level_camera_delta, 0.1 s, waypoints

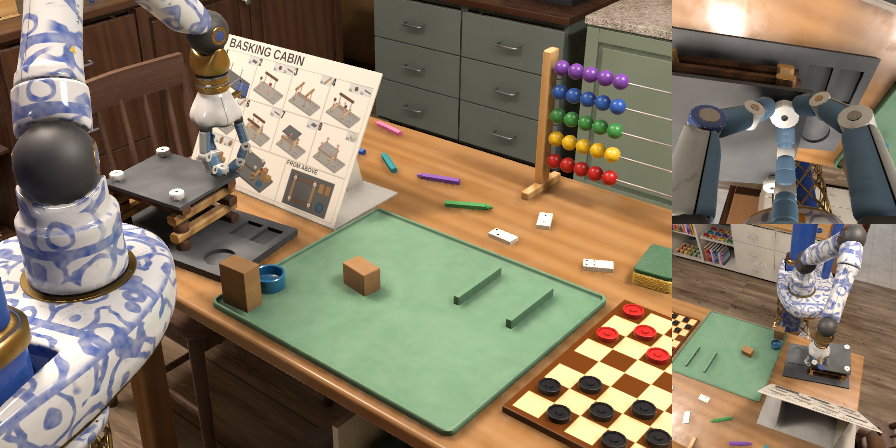R -239 711 1525, 0 100 0, 54 0 -84, 19, tips 0 -17 145, 16 8 146, -14 10 146. Base. Camera 840, -2 48 88, 100 4 0

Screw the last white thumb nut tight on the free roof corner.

R501499500500506500485t501522488i469488480m528480478 B500500500
